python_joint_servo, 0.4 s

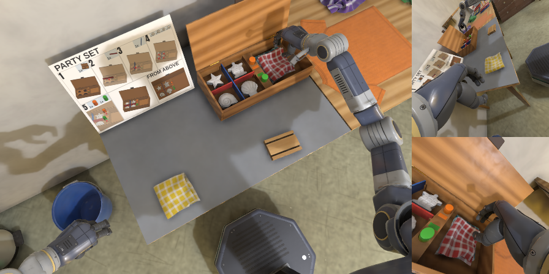R joints 40 70 -51 54 50 -56 -1, 728 -360 129, 23 0 -97, 97 3 23, 30, tips 15 24 124, 23 69 126, 7 70 126, -10 40 66, -22 39 59. L joints 79 79 -61 61 113 -108 -81, 416 464 174, 5 -13 -99, -30 94 -13, 29, tips 14 -25 124, 24 -69 125, 7 -69 125, -10 -40 66, -21 -39 59. Torso joints 484. Base. Camera 303 173 946, 29 -14 -95, -47 -88 -1
right.servo_j([0.696, 1.221, -0.889, 0.947, 0.869, -0.969, -0.013])
right.gripper.move(0.030)
right.move_thumb(0.015, 0.024, 0.124)
right.move_index(0.023, 0.069, 0.126)
right.move_middle(0.007, 0.070, 0.126)
right.move_ring(-0.010, 0.040, 0.066)
right.move_little(-0.022, 0.039, 0.059)
left.servo_j([1.374, 1.383, -1.060, 1.067, 1.964, -1.883, -1.415])
left.gripper.move(0.029)
left.move_thumb(0.014, -0.025, 0.124)
left.move_index(0.024, -0.069, 0.125)
left.move_middle(0.007, -0.069, 0.125)
left.move_ring(-0.010, -0.040, 0.066)
left.move_little(-0.021, -0.039, 0.059)
torso.move(0.484)
base.move(0.000, 0.000, 0.000)

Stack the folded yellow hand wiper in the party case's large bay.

right.servo_j([0.752, 1.255, -0.907, 1.064, 0.920, -1.112, 0.012])
right.gripper.move(0.032)
right.move_thumb(0.015, 0.023, 0.124)
right.move_index(0.023, 0.070, 0.125)
right.move_middle(0.007, 0.071, 0.126)
right.move_little(-0.021, 0.040, 0.059)
left.servo_j([1.373, 1.384, -1.060, 1.066, 1.964, -1.883, -1.415])
left.move_thumb(0.015, -0.025, 0.124)
left.move_middle(0.007, -0.068, 0.125)
